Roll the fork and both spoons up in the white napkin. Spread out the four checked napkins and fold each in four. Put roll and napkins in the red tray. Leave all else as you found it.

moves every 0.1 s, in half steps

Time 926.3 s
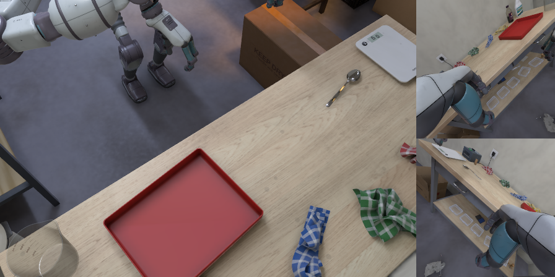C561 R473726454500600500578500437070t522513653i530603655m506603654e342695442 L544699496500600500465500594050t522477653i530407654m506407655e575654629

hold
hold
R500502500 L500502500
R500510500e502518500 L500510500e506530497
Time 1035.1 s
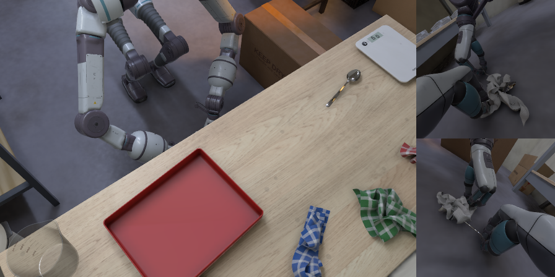C561 R484945462500600500592500540000t520545654i530568653m506562652e378815445 L495944496500600498513502599000t518455653i529446651m507446651e527848625

hold
hold
hold
hold
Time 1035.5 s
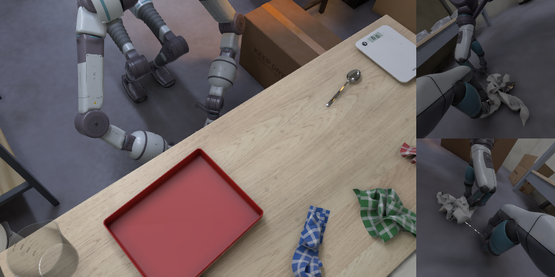C561 R484945462500600500592500540000t520545654i530568652m506562652e378815445 L495944496500600498513502599000t518455653i529446651m507446651e527848625

hold
hold
hold
hold
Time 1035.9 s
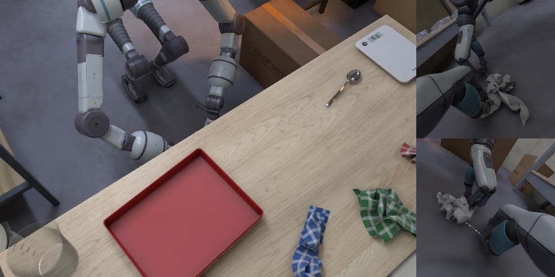C561 R484945462500600500592500540000t520545654i530568652m506562652e378815445 L495944496500600498513502599000t518455653i529446651m507446651e527848625

hold
hold
hold
hold
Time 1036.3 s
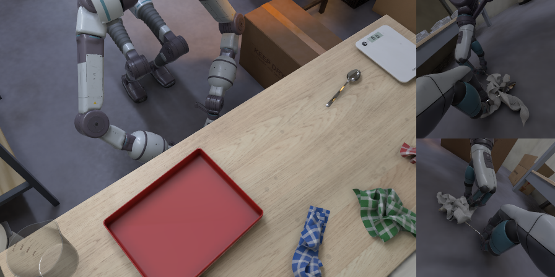C561 R484945462500600500592500540000t520545654i530568653m506562652e378815445 L495944496500600498513502599000t518455653i529446651m507446651e527848625

hold
hold
hold
L497494492502498500500t507465485i500513493
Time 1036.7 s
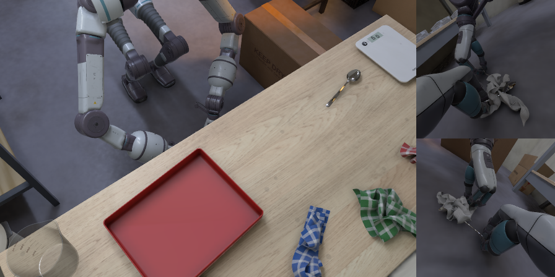C561 R484945462500600500592500540000t520545654i530568653m506562652e378815445 L495944496500600498513502599000t518455653i529446651m507445651e527848625

L498496496502494500500t506477491i500502498m500495500
L498496500502490500500t504498498i501483503m499484503
L500496504500488498500t503511500i501473503m499478503e481508512
L499496508500486498500t503515501i501475503m499483503
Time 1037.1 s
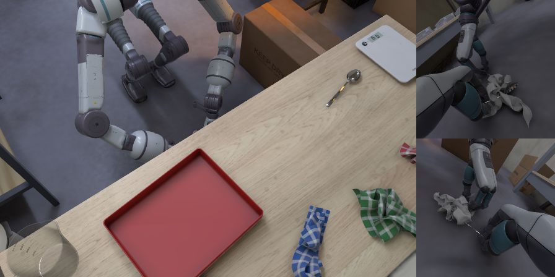C561 R484945464500600500592500540000t521546654i530568653m506562652e378815446 L495944497500600499507501600006t521458652i529431654m506431653e524849628

L501498514502486500500t501513501m500486501
L500498516502486500500t501508500m500492501
Rt504527489i499489495 L500500516502488498500t501502500
Rt503523491i499491496m500494497 L501500512502490498500t500498500
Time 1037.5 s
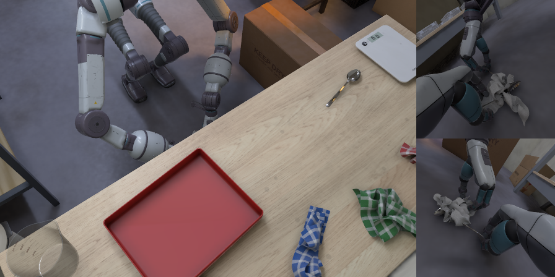C561 R484945464500600500591500540000t521548653i529569653m506565653e378815446 L495944501500600500496500600033t522471653i530417655m506417655e519850632

L503500508
L502500504500496500500t499497500
hold
Lt500499500
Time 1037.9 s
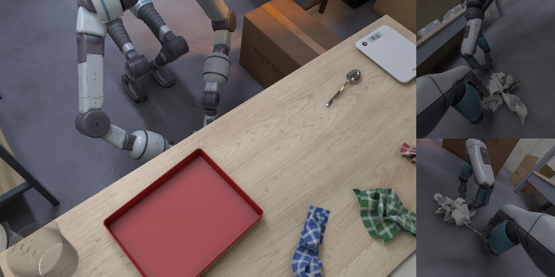C561 R484945464500600500591500540000t521548653i529570653m506565653e378815446 L495944501500600500493500600030t521468653i530417655m506417655e517851634

hold
hold
L500498500
L500488500
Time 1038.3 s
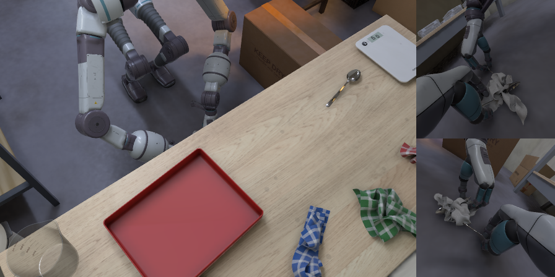C561 R484945464500600500591500540000t521548653i529570653m506565653e378815446 L495943501500600500493500600030t521467653i530417655m506417655e517851634

L500474500500502500500
Rt502522492m501492497 L500464500500504500500
L500458500500506500500
L500462500500506500500
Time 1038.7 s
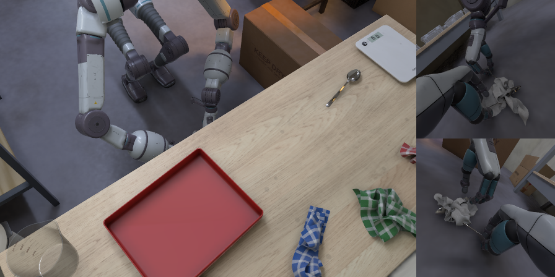C561 R484945464500600500591500540000t521548653i529570653m506565653e378815446 L495935501500600500497500600030t521467653i530417655m506417655e520849635

L500470500500508500500
L502482502500510500500
L504492504500514500500
L507500513500522500500
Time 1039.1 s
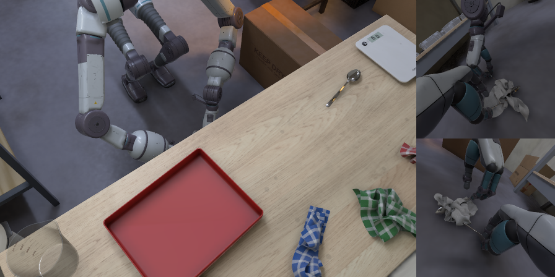C561 R484945464500600500591500540000t521548653i529570653m506565653e378815446 L495932502501600500506500600030t521467653i530417655m506417655e526846635

L510504523500528500500
L515506528500530502500
L515506530500532502500
Rt502521492m501491495 L516506526502528502500
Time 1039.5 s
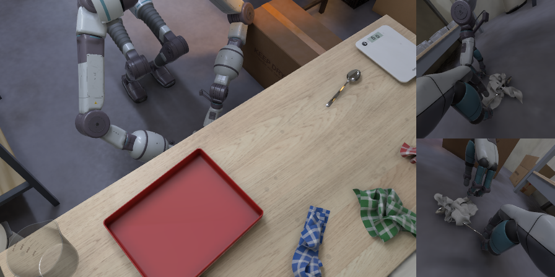C561 R484945464500600500591500540000t521548653i529570653m506565653e378815445 L498933507501600499525500597030t521467653i530417655m506417655e539838634

L512506521502522502500
L507504513
hold
hold
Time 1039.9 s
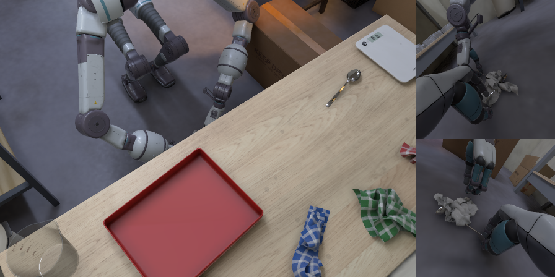C561 R484945464500600500591500540000t521548653i529569653m507565653e378815446 L499934510500600500534500594030t521467653i530417655m506417655e545833632

L500500500
hold
Lt500498500i500502500m500502500
Lt500495500i500506500m500506500
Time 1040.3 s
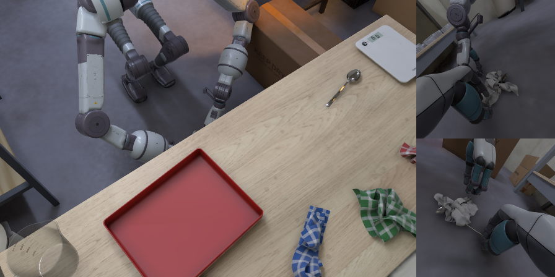C561 R484945464500600500591500540000t521548653i529569653m507565653e378815446 L499934510500600500534500594028t521466653i530418655m506418655e545833632

Lt500492500i500509500m500509500
Lt500490500i500506500m500506500
Rt500521492 Lt500496500i500506500m500506500
Lt500496500i500504500m500504500
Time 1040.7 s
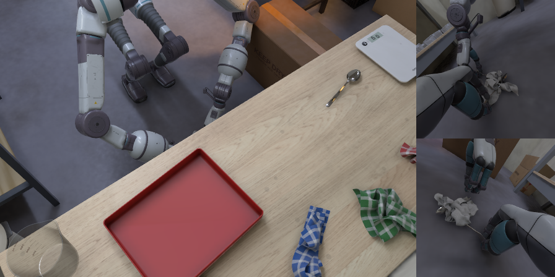C561 R484945464500600500591500540000t521548653i529569653m507565653e378815446 L499934510500600500534500594010t522458653i530427655m506427655e545833632

Lt500498499i500503499m500502499
Lt501490497i500507497m500503498
Lt500498500i500501500m500501500
Lt500498500i500502500m500501500
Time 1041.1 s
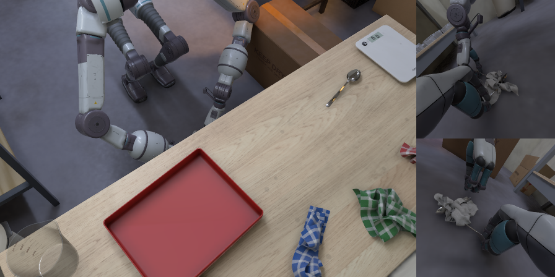C561 R484945464500600500591500540000t521548653i529569653m507565653e378815446 L499934510500600500534500594000t522452652i530432653m506430654e545833632

Lt500494498i500504499m500503499
Lt499502501i500498501m500500501
Lm500499501
hold
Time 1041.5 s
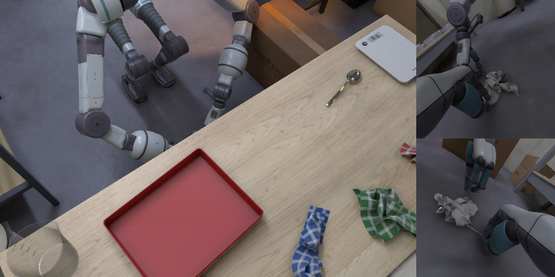C561 R484945464500600500591500540000t521548653i529569653m507565653e378815446 L499934510500600500534500594004t521454653i530430655m506430655e545833632

Li500499500
hold
hold
Rt500520492m500490494
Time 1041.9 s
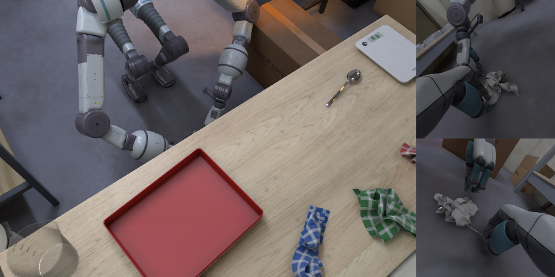C561 R484945464500600500591500540000t521548653i529569653m507565653e378815446 L499934510500600500534500594005t521455653i530429655m506429655e545833632

hold
hold
hold
hold
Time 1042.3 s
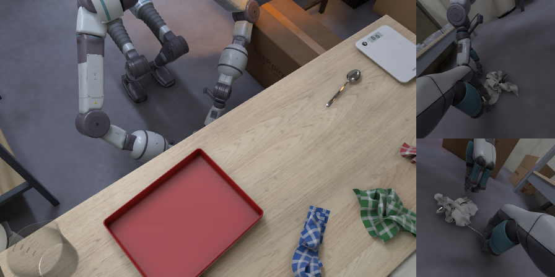C561 R484945464500600500591500540000t521548653i529569653m506564652e378815446 L499934510500600500534500594005t521455653i530429655m506429655e545833632

hold
L504510500
L508522503500502500500
R500502500 L512530503
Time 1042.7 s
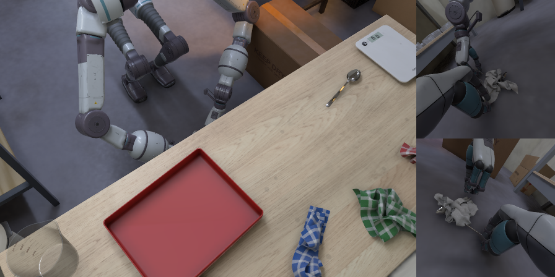C561 R484945464500600500591500540000t521548653i529569653m506564652e378815446 L500937511500600500535500594005t521455653i530429655m506429655e545833632

L514532503
R500504500 L512530501
R500506500t499520493 L508526501
R500508500t499522492i501490496 L504518498
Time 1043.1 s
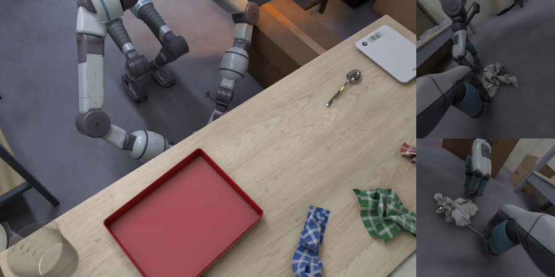C561 R484945464500600500591500541000t521547653i529569652m506564652e378816446 L502943511500600500535500594005t521455653i530429655m506429655e545834630

R500512500t500525490i501488495m500489494 L500514496
R498516500t501528488i500486494m501488493 L499510494
R498518502t501530487 L496508496
L498504496
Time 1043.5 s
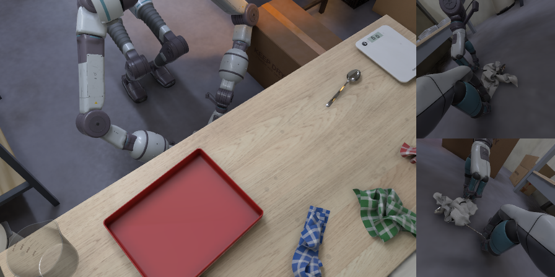C561 R485946464500600500591500540000t521548653i530568652m508564651e378816446 L502944510500600500535500594005t521455653i530430655m506429655e544835629

Rt504533485m499493498
R496516504
hold
hold
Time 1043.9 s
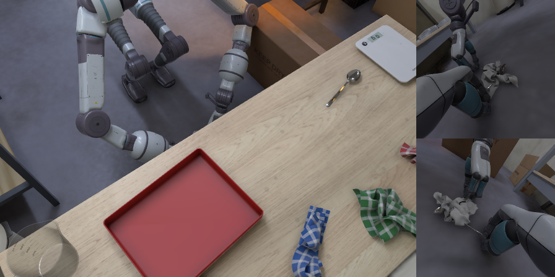C561 R484946464500600500591500540000t522549653i529569652m507566653e378816446 L502944510500600500535500594005t521455653i530430655m506429655e544835628

L500502500
hold
L500504500
hold
